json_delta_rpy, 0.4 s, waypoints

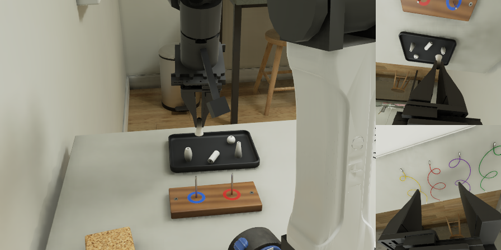R 398 -296 128, 7 0 -100, 5 100 1, 75. L 394 393 111, 30 0 -95, 7 100 2, 8. Camera -190 460 438, 87 -7 -50, -10 -99 -3

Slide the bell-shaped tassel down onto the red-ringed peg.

{"right": {"position": {"x": 0.0, "y": 0.1, "z": 0.0}}, "left": {"position": {"x": -71.6, "y": -34.1, "z": 3.5}, "rotation": {"roll": -1.7, "pitch": 1.9, "yaw": 0.2}, "grip": 0.04}}
